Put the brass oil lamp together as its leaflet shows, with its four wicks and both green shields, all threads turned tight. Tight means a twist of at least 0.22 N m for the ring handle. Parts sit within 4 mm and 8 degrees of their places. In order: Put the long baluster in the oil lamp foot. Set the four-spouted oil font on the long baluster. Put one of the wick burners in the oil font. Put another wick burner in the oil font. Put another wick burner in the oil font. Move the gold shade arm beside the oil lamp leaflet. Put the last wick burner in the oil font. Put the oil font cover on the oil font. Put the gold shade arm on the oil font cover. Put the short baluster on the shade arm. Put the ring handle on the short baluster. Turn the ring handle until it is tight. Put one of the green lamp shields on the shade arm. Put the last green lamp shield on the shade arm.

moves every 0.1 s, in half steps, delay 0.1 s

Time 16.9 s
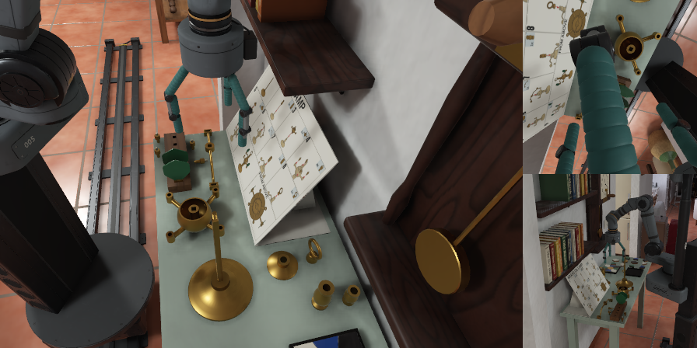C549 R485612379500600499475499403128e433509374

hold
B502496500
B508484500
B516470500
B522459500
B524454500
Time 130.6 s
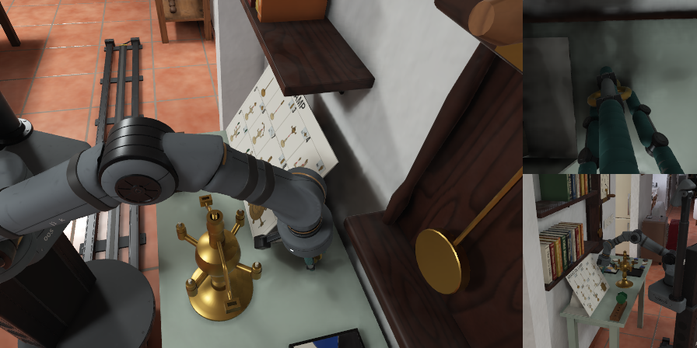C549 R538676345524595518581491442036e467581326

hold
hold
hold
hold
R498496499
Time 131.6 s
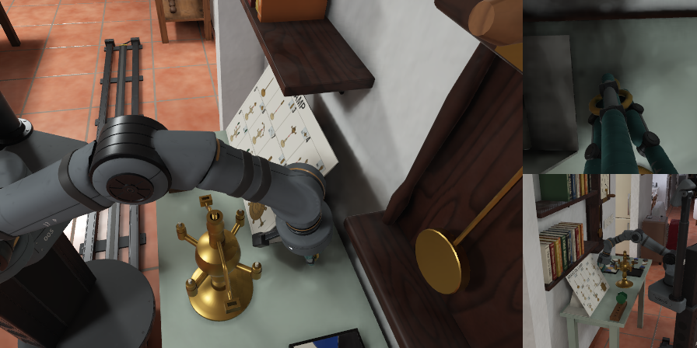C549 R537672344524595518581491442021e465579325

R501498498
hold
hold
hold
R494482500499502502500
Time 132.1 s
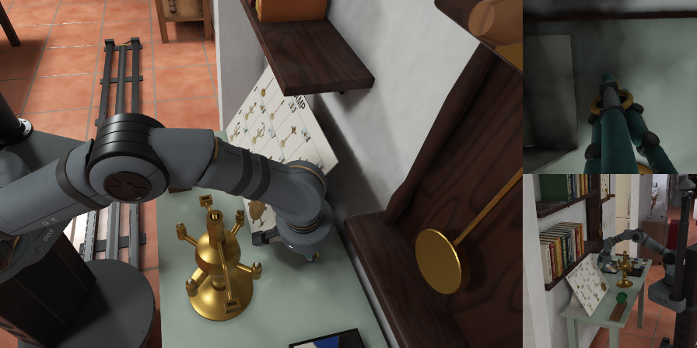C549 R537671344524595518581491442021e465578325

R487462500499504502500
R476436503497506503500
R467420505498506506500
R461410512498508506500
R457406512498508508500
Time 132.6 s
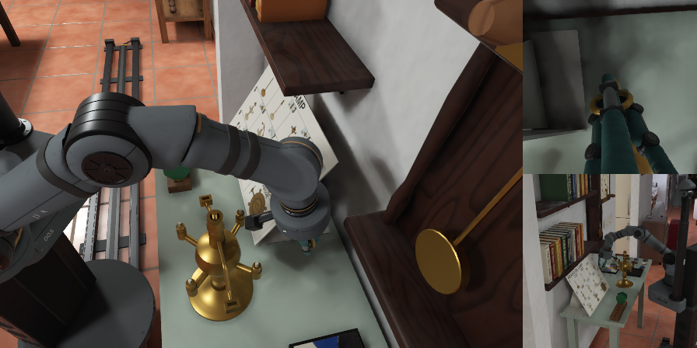C549 R533659344523596516579492439021e460570326

R452404513498508508500
R449404510498508508500
R447406503498508508500
R444408498498508508500
R442410491498508508500
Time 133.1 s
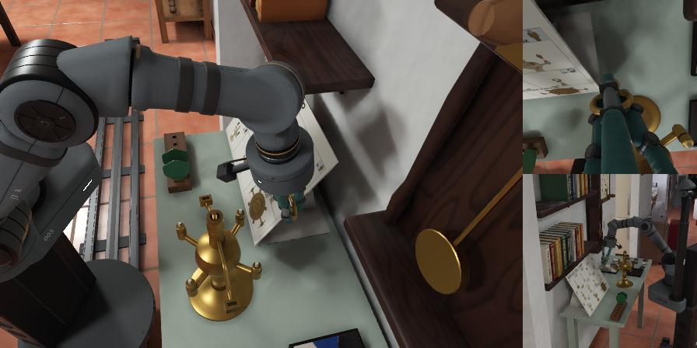C549 R520633346519597513574494433021e448556327

R439412486498508508500
R436418475498510508500
R435424466495510509500
R432430455495510509500
R432440447497510510500
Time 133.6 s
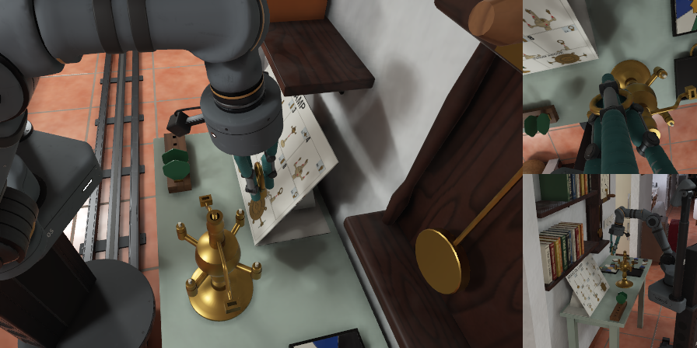C549 R504610341515598509568496427021e435547325

R436456442498508508500
R444476444
R463502462
R482520482
R495518496
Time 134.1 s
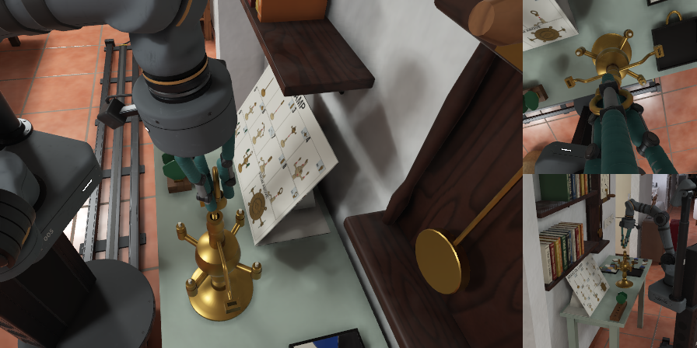C549 R489600327512599507564498423021e423543320

hold
hold
hold
hold
R500502500
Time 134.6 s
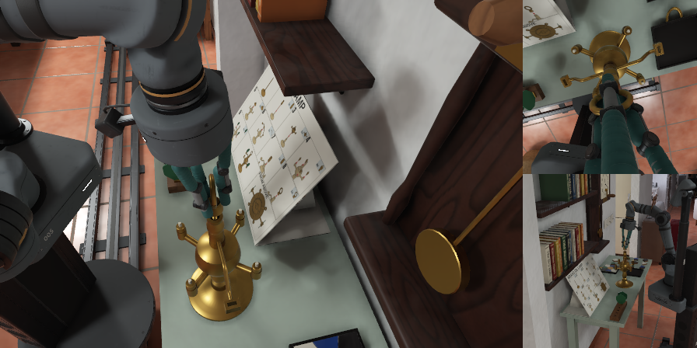C549 R488603327511599506564498423021e422543320

R498504499
R498506499
R500506500
R500508500
R500510500
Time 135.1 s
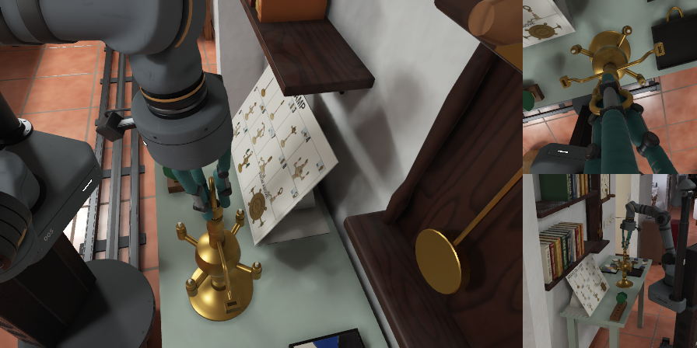C549 R488604327511599506564498423021e422543320

R500510500
R500506500
hold
hold
R500500500500502500539
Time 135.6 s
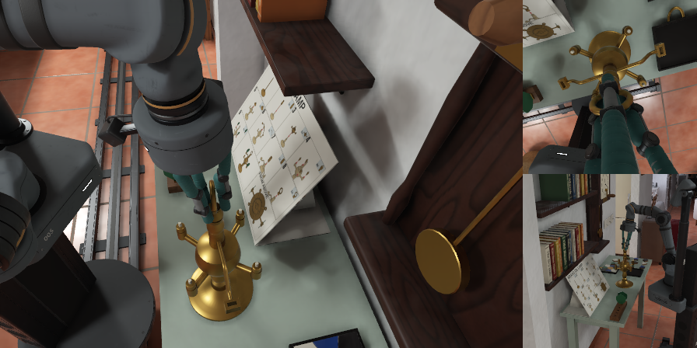C549 R488606327511599506564498423021e421543319

hold
hold
hold
hold
hold
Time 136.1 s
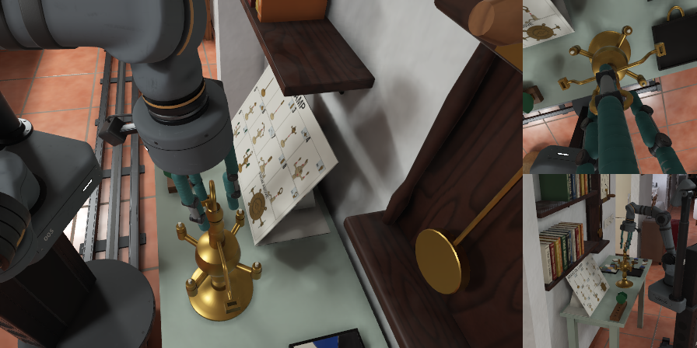C549 R488606327511599506563498423051e421543319

hold
hold
R500498500499498502500
R500492500496498505500
R502486501495500509500
R504478501492500512500
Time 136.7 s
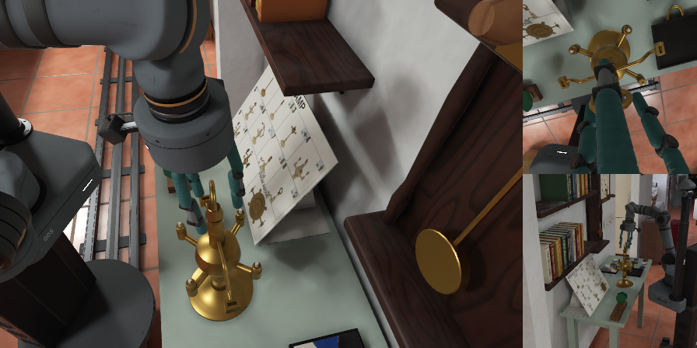C549 R488605326510599505564498423060e423543320

R502478501492500514500
R501482502493500510500
R501490502496500507500
R500496500
hold
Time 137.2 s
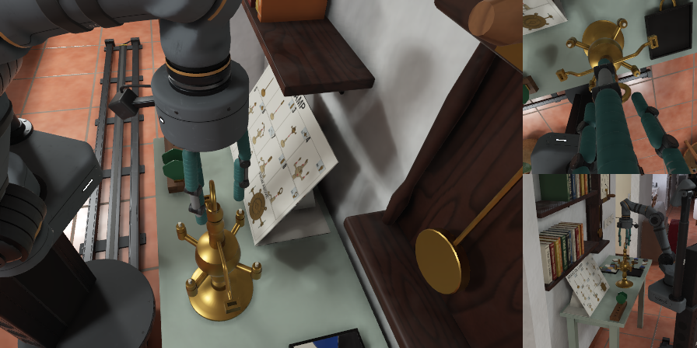C549 R488600327500600500564500423060e432545324

R500500500
hold
R495500494
R486498483
R473498471
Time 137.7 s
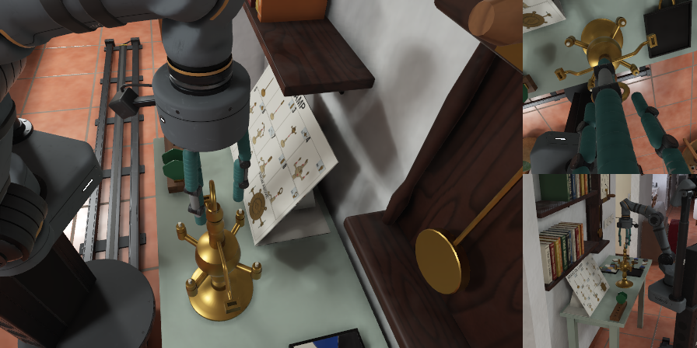C549 R488600326500600500564500423060e432545324

R465498465
R457500469
R451500488
R450500508e452492492
R459500532e465494498
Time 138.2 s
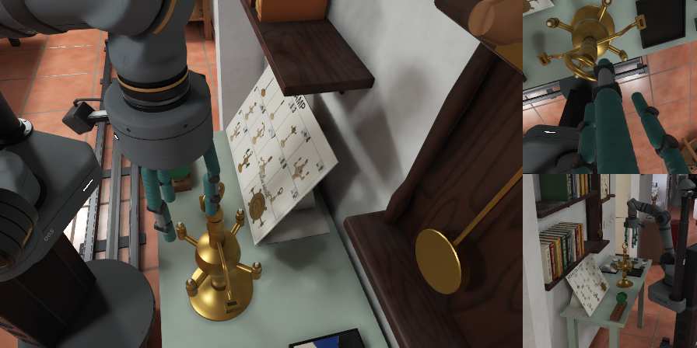C549 R477600320500600500564500423061e422543320

R478500546499500502500
R503500553
R528500548
R544500528
R551502503
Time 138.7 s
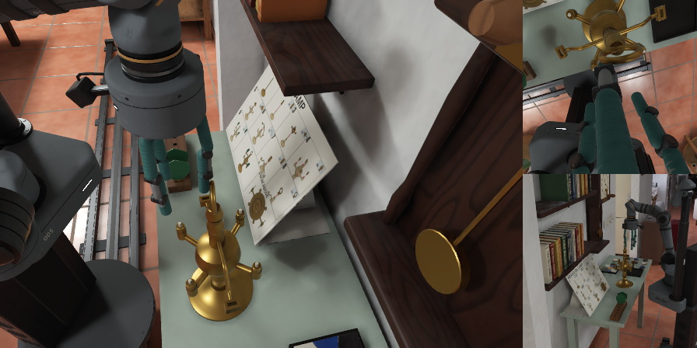C549 R477600331500600499564500423060e420542322

R547502476
R531502457
R508502446
R484500447
R464500460
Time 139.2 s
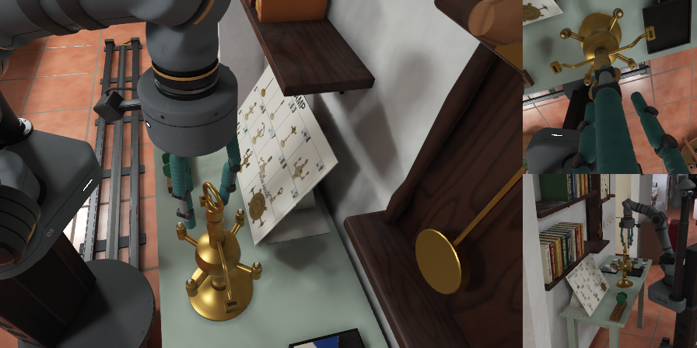C549 R484600323499600500565501424059e429544322

R451500481
R450500508
R457500531
R480500548
R503500553
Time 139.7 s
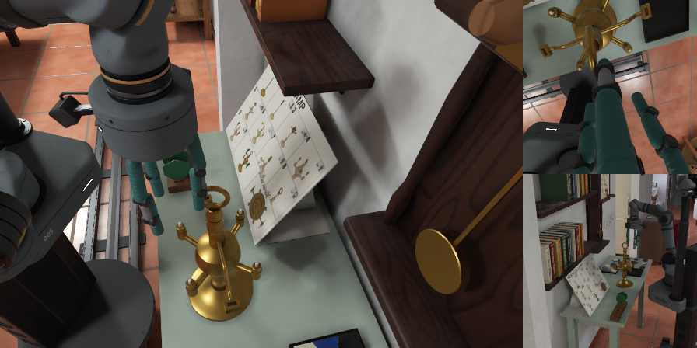C549 R473600324500600499564499423060e417542320

R528500546
R544502528
R552502501
R545502476
R530500455
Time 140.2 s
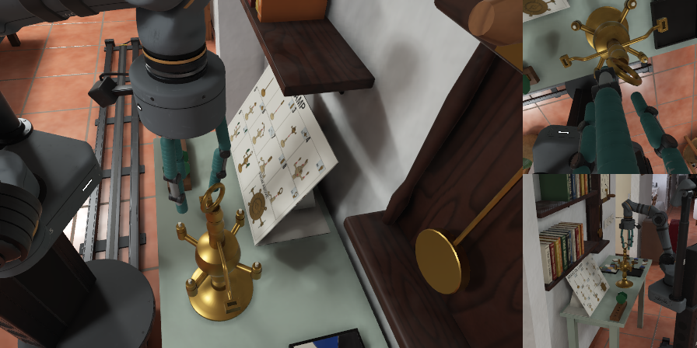C549 R482600331499600499564500423058e426543324

R508500446
R482500449
R463500462
R451500483
R450500508
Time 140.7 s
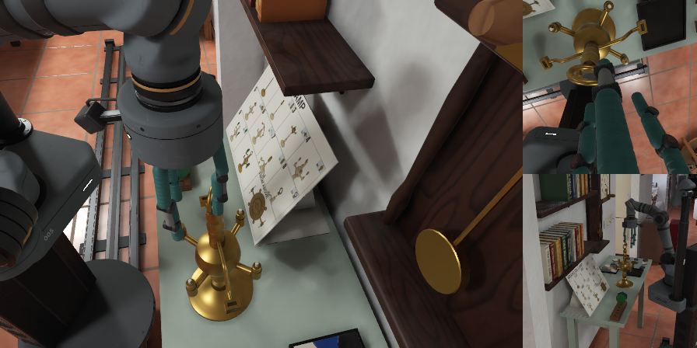C549 R480600320500600500564500424061e425543320

R459500532
R480500548
R505500554
R528502546
R545502524
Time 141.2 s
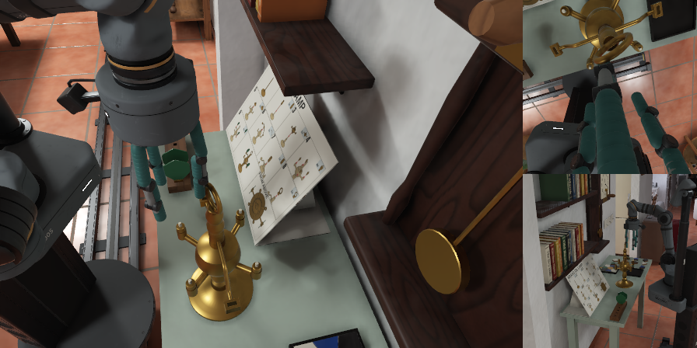C549 R475600329500600499564499423060e417542322

R552502501
R545502474
R529500457
R506500445
R482500447e479502473
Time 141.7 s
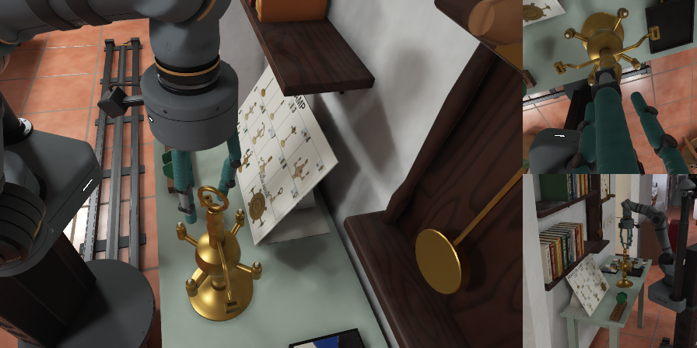C549 R485601326499600499564500423059e429544323

R461500462
R449500481
R450500513
R460500536
R481500551
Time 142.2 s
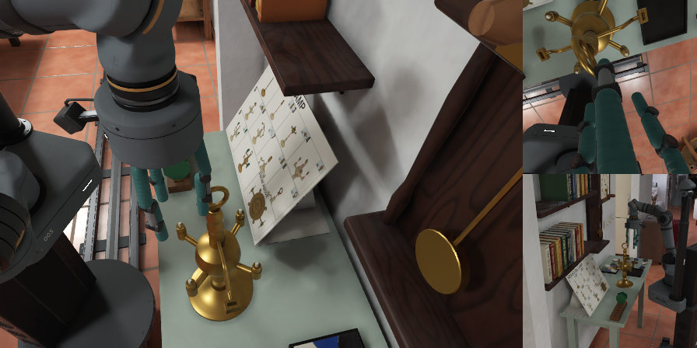C549 R475601321500600499564499423060e419543319

R506500552
R531500543
R547502524
R551502498
R544502478
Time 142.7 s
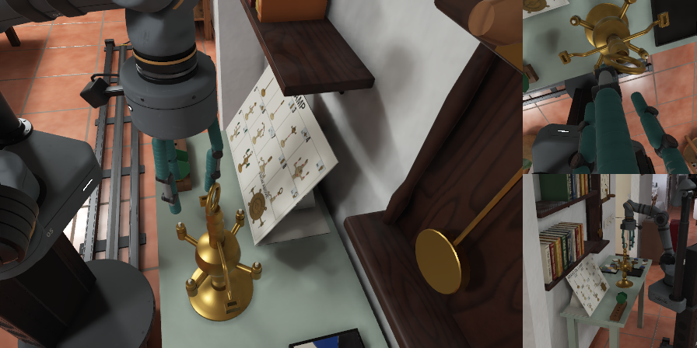C549 R480601331499600499564500423059e423543323

R527500471
R516504475
R516514488
R520526497
R516536503
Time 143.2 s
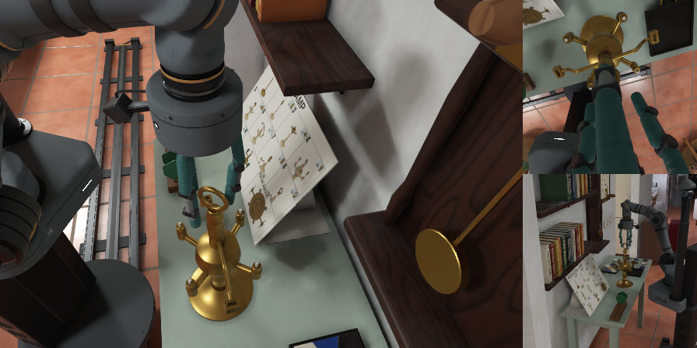C549 R487603326499600499564500423059e430545323

R507536504
R501526502
R500516500
hold
hold
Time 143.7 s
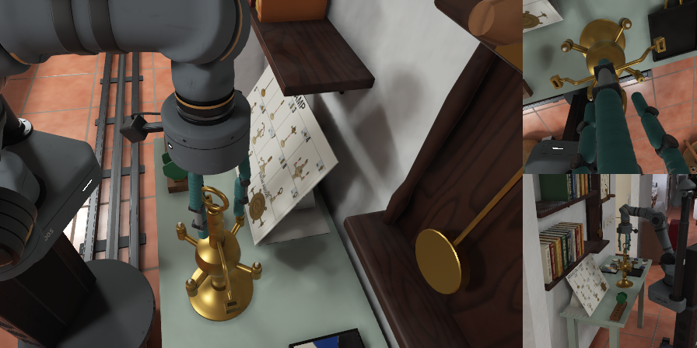C549 R488610327499600499564500423060e431545322

hold
R500500500
R500500500500500500460
R500500500500502500460
R500500500500500500460
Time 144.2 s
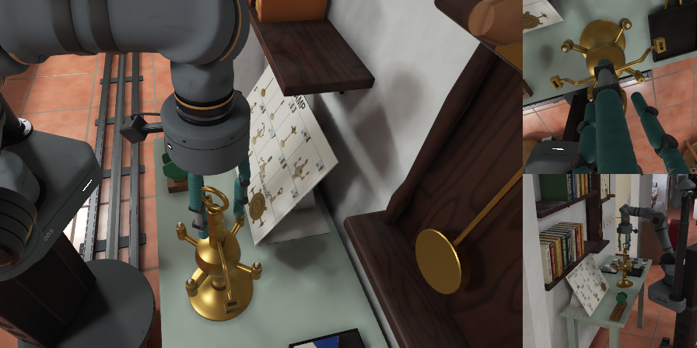C549 R488610327500600499564500423057e430545322

R500500500500500500463
hold
hold
hold
hold
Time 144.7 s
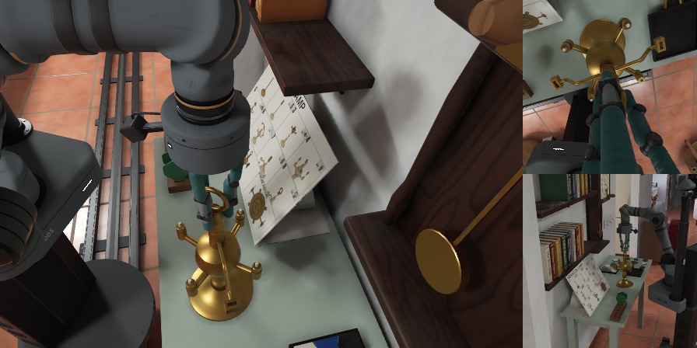C549 R488610327499600499564500423028e431545322

hold
hold
R500500500502514499500
R501500498502552499500
R501500498501584498500
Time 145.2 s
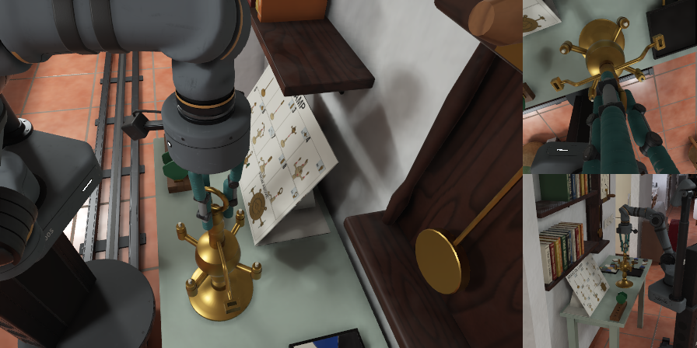C549 R488610327499600498556499417027e431545323

R501500498501594498500
R500500500501584498500e498504493
R500500500501558498500
R501500498501536498500
R500500500501528498500
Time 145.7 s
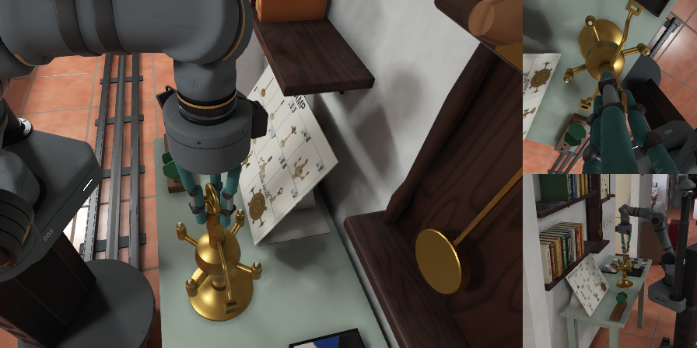C549 R488610327498600499490498401027e431546322

R500500500501526498500
R500500500501526498500
R500500500501526498500
R500500500501526498500
R500500500501526498500
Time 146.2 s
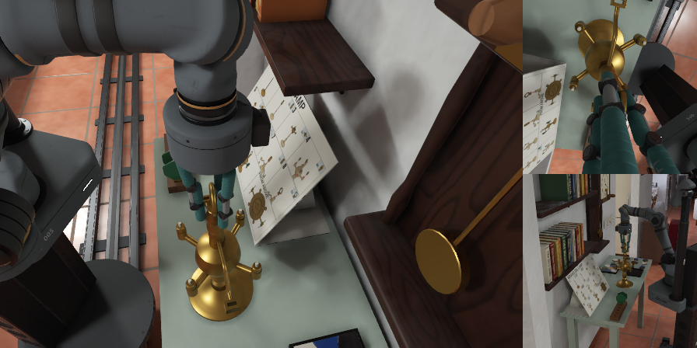C549 R488610327498600499466498406027e431546322

R500500500501526498500
R500500500501528498500
R500500500501528498500
R500500500499526498500
R500500500499526498500
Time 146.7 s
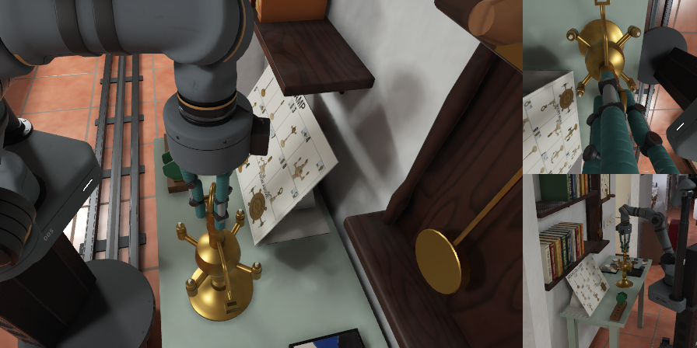C549 R488610327498600499444498417027e431546322

R500500500499526498500
R500500500499518498500
R500500500499512498500
R500500500499510498500
R500500500499510498500
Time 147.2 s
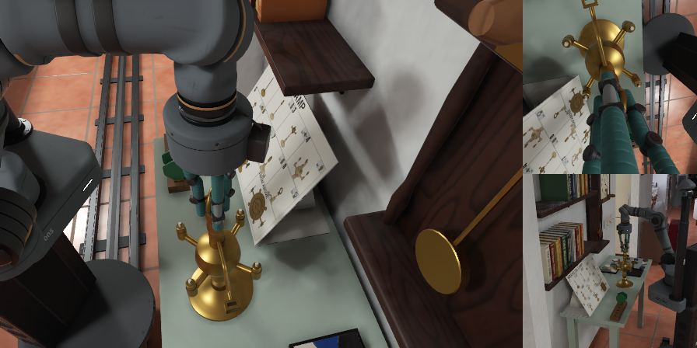C549 R488610327498600499431498428027e431546322

R500500500499510498500
R500500500499512498500
R500500500499510498500
R500500500499510498500
R500500500499510498500
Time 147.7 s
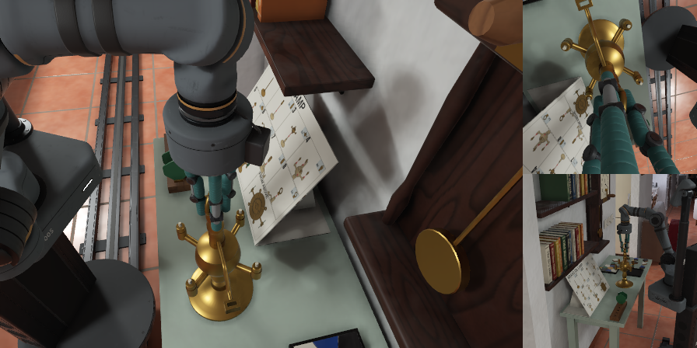C549 R488610327498600500425498433027e431546322

R500500500499512498500
R500500500499512498500
R500500500499510498500
R500500500500498500500
hold
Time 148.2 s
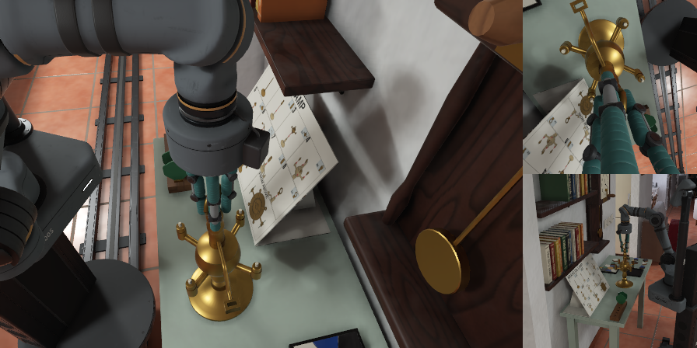C549 R488610327498600500421498439027e431546322

hold
hold
hold
R500500500500498500533
hold
hold
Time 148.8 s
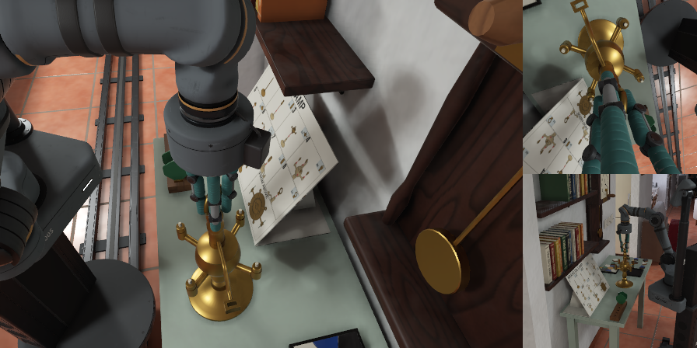C549 R488610327498600500421498438031e432546322

hold
hold
hold
hold
hold
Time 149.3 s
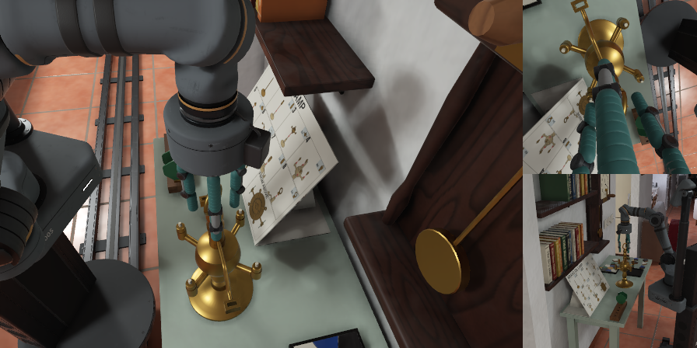C549 R488610327498600500422498438060e432546322

R499498502
R505486506501494498500
R513472514501486498500
R525462536500478500500
R538462561500472500465
R542476583498468499500
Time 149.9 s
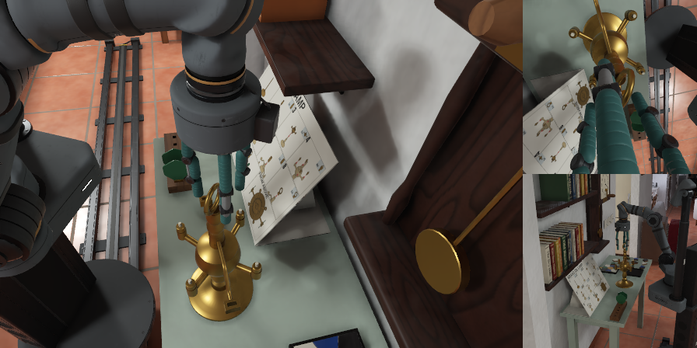C549 R492604332499600500430499429060e435546325

R534494596498464499500
R514514600500464500500
R492532598501466498500
R470546589501468498500
R456552579502468499500
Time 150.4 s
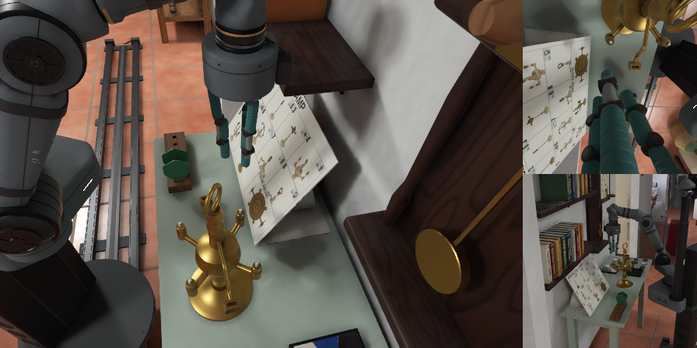C549 R496606358500600499456499410026e443548338

R446556572502470499500
R439558565502472499500
R432558561502472499500
R431560559502472499500e465502504
R431560557502472501500
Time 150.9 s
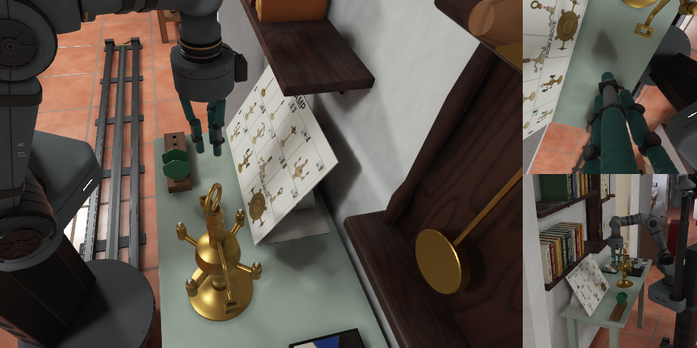C549 R480622377501600499483499401025e434546341

R430560554502472501500
R433562557502472501500
R436562556502472501500
R442562550502472501500
R453560540502474501500
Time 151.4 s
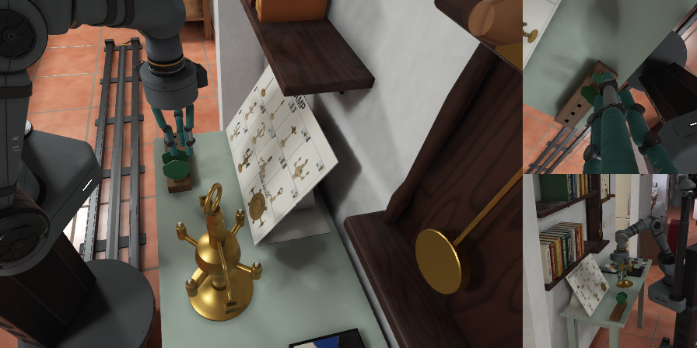C549 R462639392501600499510499400025e427547346

R471548527502480501500
R487534515502486501500
R494518505
R498504499502498501500
hold
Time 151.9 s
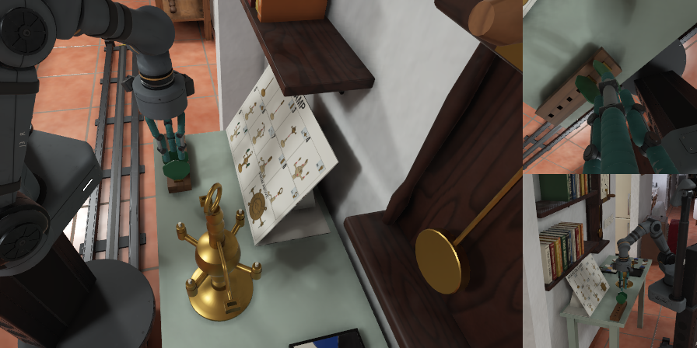C549 R457649397501600500523499403025e427550352

hold
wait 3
R501500498
hold
hold
hold
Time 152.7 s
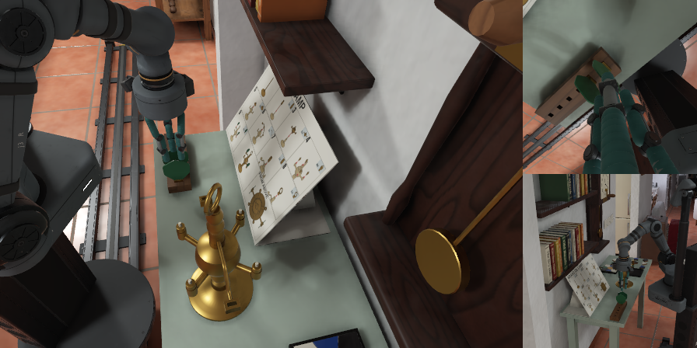C549 R457648396501600500524500403025e427549351

R500518500
R500534500
R500542500
R502542501500500500500
R500540500
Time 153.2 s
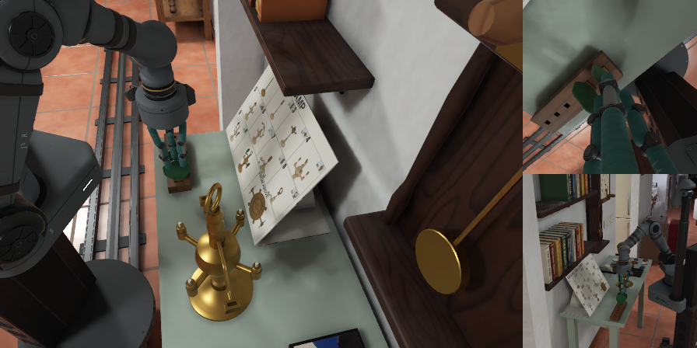C549 R457656396501600500524500403025e428551353

R500532500500502500500
R500516500
R500504500500500500500
hold
R500500500500500500475
hold
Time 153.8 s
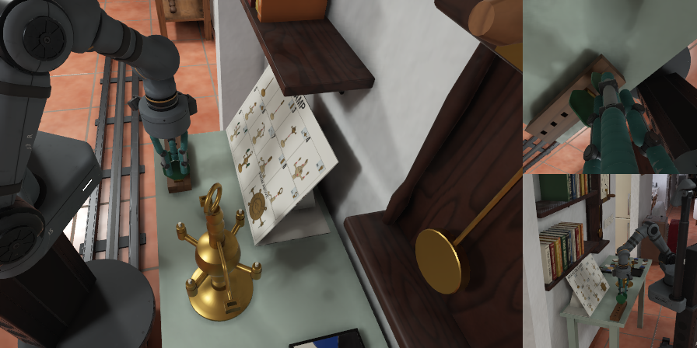C549 R457661396501600500523500403025e429554356

hold
hold
hold
hold
hold
